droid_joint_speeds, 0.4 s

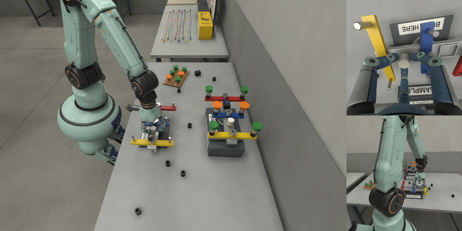R joints 30 9 128 8 35 -89, 301 -180 103, 0 0 -100, 60 80 0, 29, tips 0 -22 146, 19 11 146, -19 12 146. Torso joints 246. Base. Camera 451 -675 723, -8 68 -73, 100 8 -3

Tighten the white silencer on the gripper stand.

[0.01, -0.01, 0.01, 0.03, -0.02, -2.23, 0.80, 0.000, 0.000, 0.000, 0.000, 0.000, 0.000, 0.000, 0.000, 0.000, 0.000, 0.000, 0.000, 0.000]
